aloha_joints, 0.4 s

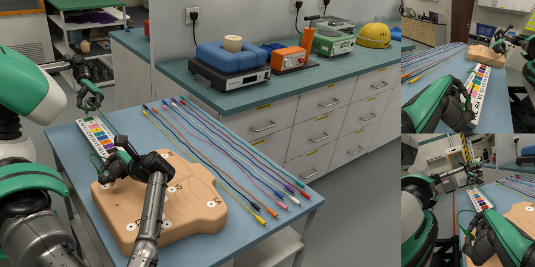R joints 95 81 -70 136 145 -61 2, 291 -85 940, -69 39 -61, 50 87 0, 1, tips 16 36 106, 18 57 108, 6 46 63, -10 43 56, -22 41 51. L joints 96 94 -76 99 148 -89 -27, 390 333 910, -55 -48 -69, -65 76 -1, 1, tips 18 -35 106, 19 -58 108, 7 -45 62, -10 -43 56, -22 -41 51. Torso joints 116. Base. Camera 103 -790 1523, 50 68 -53, 82 -57 5
[1.672, 1.638, -1.326, 1.734, 2.587, -1.550, -0.476, 0.01, 0.018, -0.035, 0.106, 0.019, -0.058, 0.108, 0.007, -0.045, 0.062, -0.010, -0.043, 0.056, -0.022, -0.041, 0.051, 1.650, 1.419, -1.216, 2.378, 2.536, -1.072, 0.039, 0.01, 0.016, 0.036, 0.106, 0.018, 0.057, 0.108, 0.006, 0.046, 0.063, -0.010, 0.043, 0.056, -0.022, 0.041, 0.051, 0.116, 0.000, 0.000, 0.000]

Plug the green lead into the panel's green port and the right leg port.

[1.658, 1.633, -1.341, 1.722, 2.607, -1.536, -0.513, 0.00, 0.018, -0.041, 0.103, 0.019, -0.053, 0.105, 0.007, -0.045, 0.062, -0.010, -0.044, 0.056, -0.021, -0.041, 0.051, 1.611, 1.413, -1.240, 2.374, 2.555, -1.051, 0.029, 0.00, 0.017, 0.042, 0.103, 0.020, 0.051, 0.104, 0.006, 0.045, 0.063, -0.010, 0.043, 0.056, -0.021, 0.041, 0.051, 0.116, 0.000, 0.000, 0.000]
